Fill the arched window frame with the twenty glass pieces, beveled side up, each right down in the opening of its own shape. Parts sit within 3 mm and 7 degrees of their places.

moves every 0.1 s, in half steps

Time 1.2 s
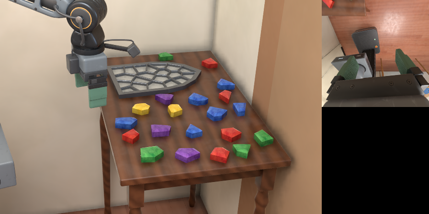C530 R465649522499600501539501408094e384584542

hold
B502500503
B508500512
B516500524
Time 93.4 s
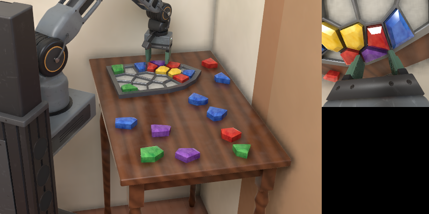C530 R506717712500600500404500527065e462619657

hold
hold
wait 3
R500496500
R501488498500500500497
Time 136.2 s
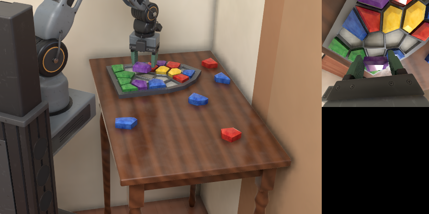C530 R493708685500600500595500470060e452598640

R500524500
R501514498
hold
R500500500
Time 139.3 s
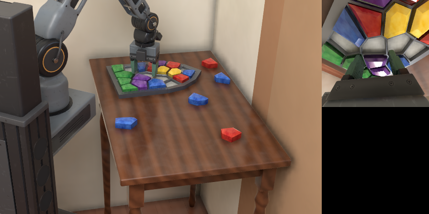C530 R494716684500600500595500470064e455602643

R499464497
R502462486500504500500
R504470469500508500500
R509484443500516500500
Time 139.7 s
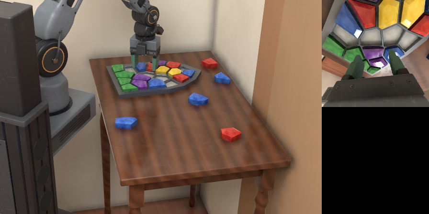C530 R494708680500600500594500466064e452598638

R514494417500522500500
R519498395500528500500
R519500384500532500500
R519500384498532499500
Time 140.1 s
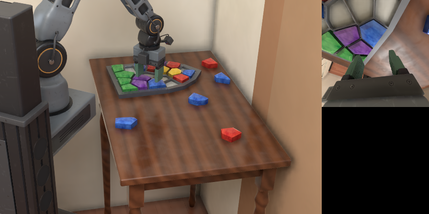C530 R498708657500600501584500446064e452593628

R519500390498530499500
R515500413498524499500
R511502439498516499500
R505500467499510502500
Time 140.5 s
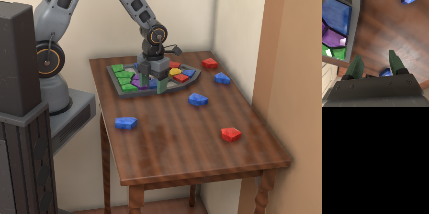C530 R501708640500600500575500434064e452591620

R501500487499504502500
hold
hold
B500500501
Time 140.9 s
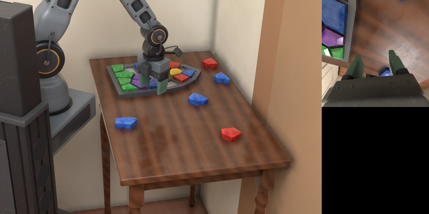C530 R501708639500600500574500433064e452591619

B504500510
B510500526
B516501545
B521501558
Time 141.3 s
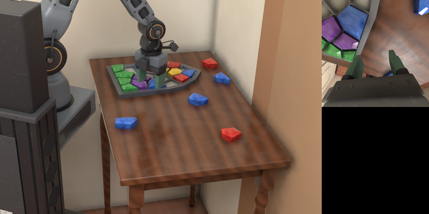C530 R498708652500600500580500440064e452591625

R499500502 B523501564
B523501562
B521501556
B516501542
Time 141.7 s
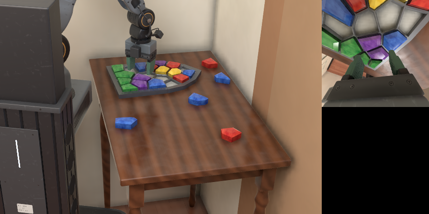C530 R490708675500600500590500455064e448591641

B509500524
B506500509
R502500496 B515500509
B530501520
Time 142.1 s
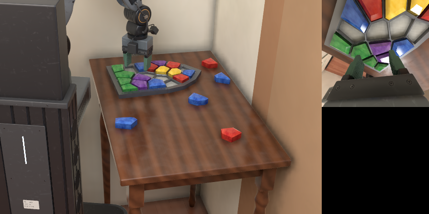C530 R487708683500600500591500459064e447591647

B543501531
R498500504 B549502535
B548502534
B540501528
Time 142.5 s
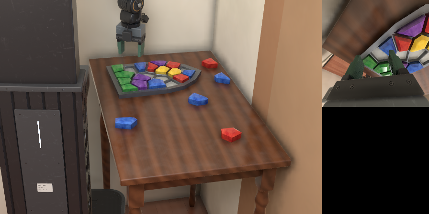C530 R480708711500600500595500469064e444591669

B526501516
R502500496
hold
hold
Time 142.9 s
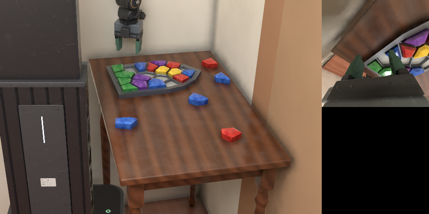C530 R479708716500600500596500471064e443591677

hold
hold
hold
R506500501500498500497
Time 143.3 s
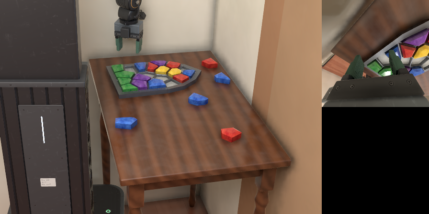C530 R479708716500600500596500471064e443591677

R519500502500492500497
R547500503500482500500
R576498504500470500500
R604500505500458500500
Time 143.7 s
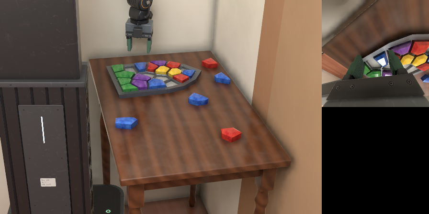C530 R491708717499600500599501488061e448593678

R626500506498452499500
R635500505499448497500
R637498506501446498500
R636498508500446500500
